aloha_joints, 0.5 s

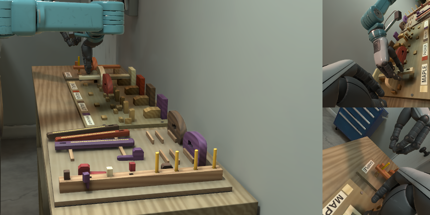R joints 97 13 -96 76 88 -45 3, 572 53 68, 2 3 -100, 49 87 3, 10, tips 15 29 125, 15 64 126, 7 43 73. L joints 79 39 -52 72 107 -73 -52, 598 180 144, 7 -25 -96, -25 93 -26, 5, tips 15 -37 124, 21 -56 125, 4 -57 125. Torso joints 267. Base. Camera -463 -1272 424, 71 65 -28, 69 -73 4
[1.371, 0.686, -0.909, 1.252, 1.862, -1.276, -0.902, 0.05, 0.015, -0.037, 0.124, 0.021, -0.056, 0.125, 0.004, -0.057, 0.125, 1.694, 0.234, -1.669, 1.321, 1.531, -0.783, 0.047, 0.10, 0.015, 0.029, 0.125, 0.015, 0.064, 0.126, 0.007, 0.043, 0.073, 0.267, 0.000, 0.000, 0.000]

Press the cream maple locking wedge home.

[1.371, 0.686, -0.909, 1.251, 1.862, -1.276, -0.903, 0.05, 0.015, -0.036, 0.124, 0.021, -0.056, 0.125, 0.004, -0.057, 0.125, 1.660, 0.189, -1.669, 1.246, 1.518, -0.761, 0.023, 0.10, 0.016, 0.029, 0.124, 0.015, 0.064, 0.126, 0.007, 0.043, 0.074, 0.267, 0.000, 0.000, 0.000]
